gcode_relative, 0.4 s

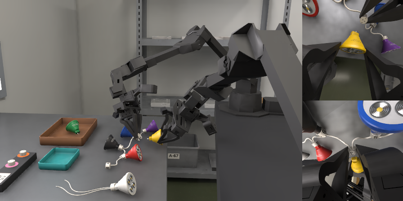R 425 -96 35, -42 30 -86, -9 -95 -29, 15. L 343 -88 38, 58 -15 -80, 9 -97 24, 48. Camera 214 706 355, 20 -95 -24, -98 -21 1

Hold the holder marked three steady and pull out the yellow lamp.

T1 G91 G1 X-6.1 Y2.8 Z-9.3 A-7.9 B-2.2 C-0.8 S5.4
T2 G91 G1 X-18.4 Y38.4 Z12.0 A-11.4 B9.9 C17.0 S38.4
